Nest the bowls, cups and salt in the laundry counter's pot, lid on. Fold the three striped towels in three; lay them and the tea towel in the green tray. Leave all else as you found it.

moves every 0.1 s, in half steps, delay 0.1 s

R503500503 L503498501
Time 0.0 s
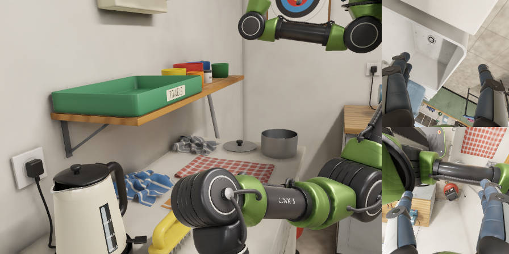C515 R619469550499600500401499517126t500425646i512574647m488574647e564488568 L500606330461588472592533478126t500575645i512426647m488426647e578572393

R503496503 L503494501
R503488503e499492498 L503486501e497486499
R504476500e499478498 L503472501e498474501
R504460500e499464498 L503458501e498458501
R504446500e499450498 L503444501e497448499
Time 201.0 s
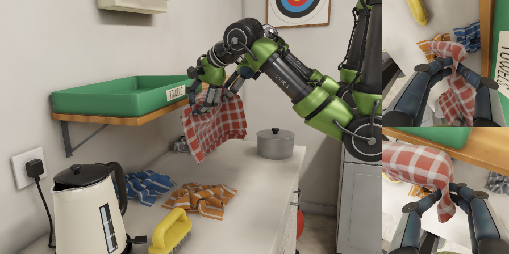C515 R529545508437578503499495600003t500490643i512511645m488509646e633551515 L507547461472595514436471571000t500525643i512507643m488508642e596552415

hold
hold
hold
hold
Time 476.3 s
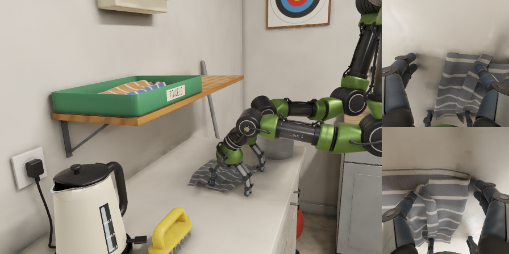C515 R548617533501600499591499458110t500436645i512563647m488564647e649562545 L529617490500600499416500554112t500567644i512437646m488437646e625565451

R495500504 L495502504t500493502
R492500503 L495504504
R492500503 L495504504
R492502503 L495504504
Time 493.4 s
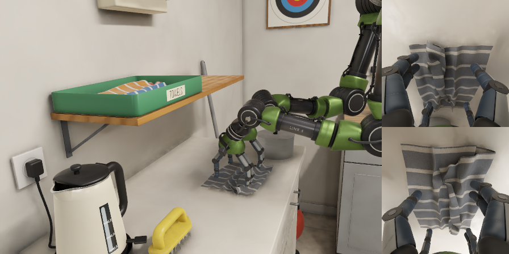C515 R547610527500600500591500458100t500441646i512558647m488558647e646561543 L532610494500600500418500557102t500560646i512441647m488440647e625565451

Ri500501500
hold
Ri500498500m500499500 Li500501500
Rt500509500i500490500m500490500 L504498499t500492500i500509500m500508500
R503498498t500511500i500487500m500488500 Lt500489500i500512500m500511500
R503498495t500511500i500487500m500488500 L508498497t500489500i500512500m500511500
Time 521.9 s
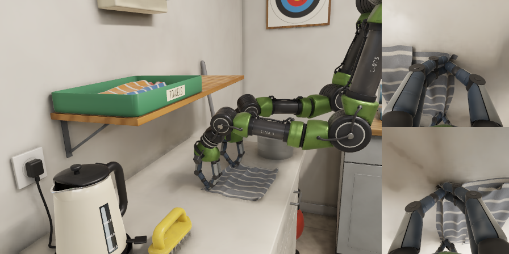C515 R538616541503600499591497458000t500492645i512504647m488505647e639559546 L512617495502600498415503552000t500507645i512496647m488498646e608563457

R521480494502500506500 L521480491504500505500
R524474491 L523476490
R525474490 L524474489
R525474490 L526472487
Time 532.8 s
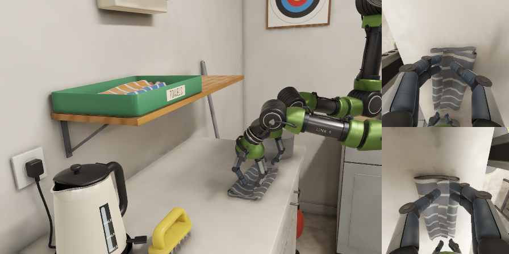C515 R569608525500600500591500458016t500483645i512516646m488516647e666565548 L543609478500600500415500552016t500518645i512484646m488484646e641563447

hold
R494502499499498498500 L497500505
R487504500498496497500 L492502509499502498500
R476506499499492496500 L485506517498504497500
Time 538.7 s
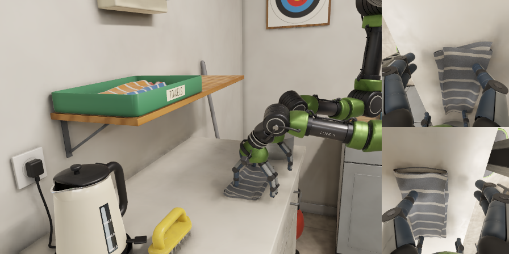C515 R571611520501600499595499468111t500436645i512564647m488564647e666565548 L547612478501600499419501558111t500564646i512435646m488436646e644563446

hold
L502496499
R502500499501500502500
hold
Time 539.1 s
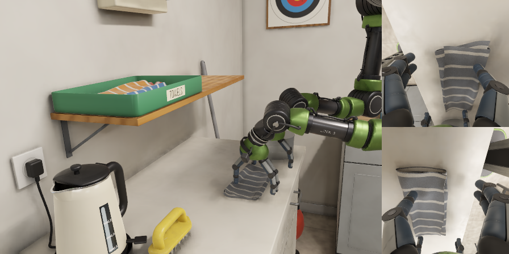C515 R571609520501600499595499468112t500435646i512564647m488564647e666565548 L547610478501600499419501558112t500565645i512435646m488436646e644563446

hold
hold
Rt500503500i500496500m500496500 Lt500495500i500505500m500505500
R501498502500502500500t500511500i500488500m500489500 L504500502t500488500i500513500m500512500
R500498500i500488500m500489500 Lt500488500i500513500m500512500
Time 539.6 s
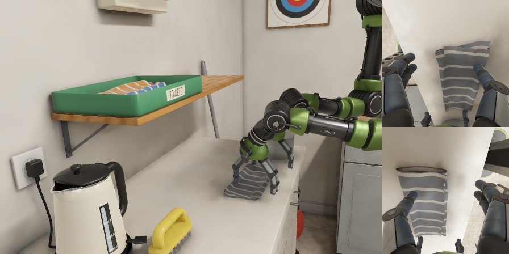C515 R571609520501600500595499468108t500437646i512562647m488563647e666565548 L547610478501600499419501558108t500563645i512437646m488438647e644563446

Rt500511500i500488500m500489500 L505500503t500488500i500513500m500512500
R502500499500502500500t500511500i500488500m500489500 L504500502501502502500t500488500i500513500m500512500
R502500499t500511500i500488500m500488500 L504498502t500488500i500513500m500512500
R502500499t500511500i500488500m500488500 L504498502t500488500i500513500m500512500
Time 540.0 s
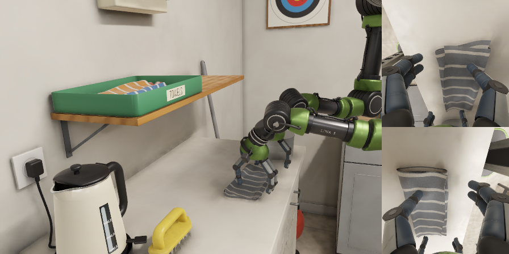C515 R571609520501600500594499467084t500449646i512549647m488551647e666565548 L547610478501600499419501558081t500550645i512451646m488451646e644563446

R499500498501502502500t500511500i500488500m500488500 L505498503t500488500i500512500m500512500
Rt500511500i500488500m500488500 L505500503500502500500t500488500i500512500m500512500
Rt500512500i500488500m500488500 Lt500488500i500512500m500512500
R502498499498502501500t500512500i500488500m500488500 L504500502t500497500i500502500m500502500
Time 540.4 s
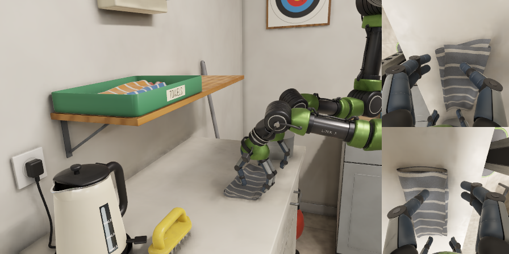C515 R570610520500600500594500466053t500463646i512533647m488535647e665565547 L547610479500600500419500559049t500534646i512468646m488466647e645562446

R502498499t500509500i500493500m500492500 Lt500488497i500509498m500510498
R502500499498504501500t500509498i500494499m500493499 L504498502t500499500i500501500m500502500
Rt500504500i500497500m500497500 L505500503501502502500t500488497i500509498m500510498
R500500500t500507498i500495499m500495499 Lt500502501i500500501m500501501
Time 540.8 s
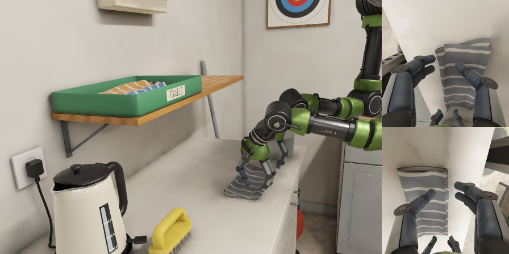C515 R570610520500600500594500465034t500474646i512525646m488526647e665565547 L548610479500600500420501559034t500525644i512474645m488473646e645562446

R499500498501502502500t500516494i500487496m500487496 Lt500493498i500505499m500505499
Rt500504499i500498499m500497499 L504500502t500504501i500498501m500498501
Rt500509497i500493498m500492498 Lt500503501
R502498499500502500500t500491504i500506503m500505503 L505498503
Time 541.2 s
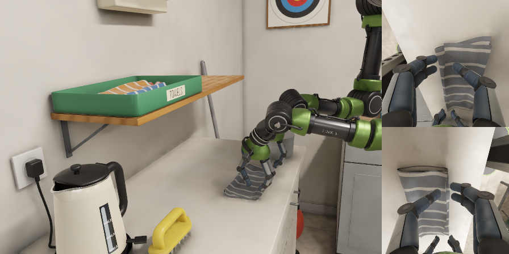C515 R570610520500600500593500464014t500485642i512517644m488517644e665565547 L548611479500600500420500560029t500523644i512477645m488476646e645562446

R502498499m500504502 L505498503500502500500
R502500499500502500500t500492503i500505502
R502500499 L504500502
R502500499501502502500 L504500502
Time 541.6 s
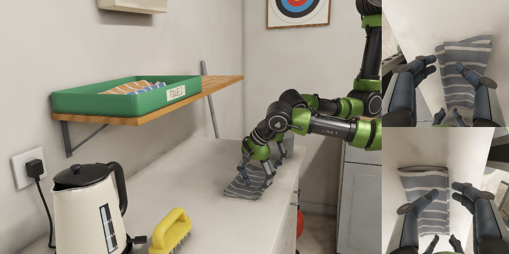C515 R569610519500600500593500463025t500478645i512521647m488521647e665565547 L548610480500600500421500561034t500526645i512475646m488475646e645562445

L504500502
R502500499501504502500 L504500502501502502500
R500500500 L504500502
L504500502
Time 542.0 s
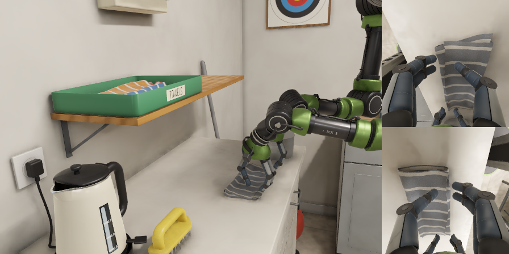C515 R569610519499600501592501462026t500478646i512521647m488521647e665565547 L549611480500600501421499561034t500526645i512475646m488475646e646562445

R500500500500502500500 L504498502
L505498503
R500500497500502500500
L505500503500502500500
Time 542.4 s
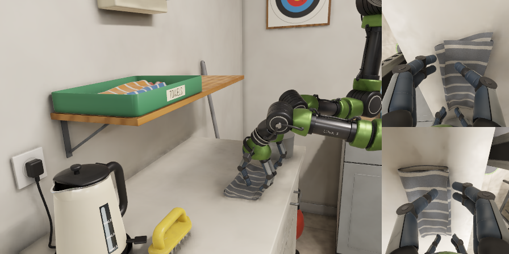C515 R569610519499600501592501461026t500478646i512521647m488521647e664564547 L549611480499600501421499562034t500526645i512475646m488475646e646562445

hold
R502504499 L504504502
R501508502 L503508500
R501516502 L503516500
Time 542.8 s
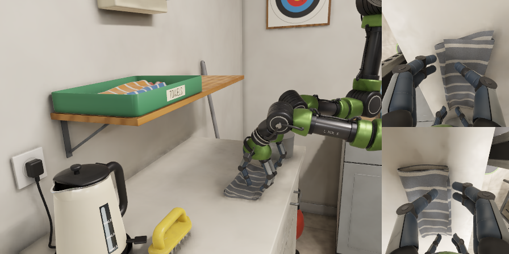C515 R569610519499600501592501460026t500478646i512521647m488521647e664564547 L549611481500600501422499562034t500526645i512475646m488475646e646562445

R503522500 L503522500
R503526500 L503526500
R503526500 L503526500
R503522500 L503522500
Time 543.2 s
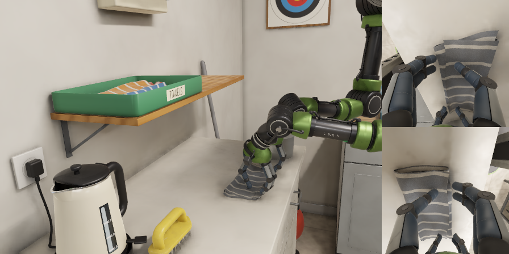C515 R569614519499600501592501460026t500478646i512521647m488521647e664564547 L549615481500600501422499562034t500526645i512475646m488475646e646562445

R503518500 L503518500
hold
hold
Rt500499500 Lt500501501
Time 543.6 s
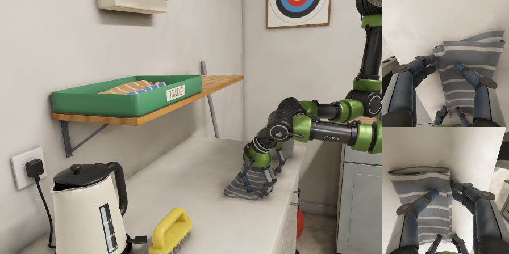C515 R569616519499600501592501460026t500478645i512521647m488521647e664564547 L549617481499600501422499562034t500526645i512475646m488475646e646562445

R503504500500502500500
hold
Lt500502501
hold
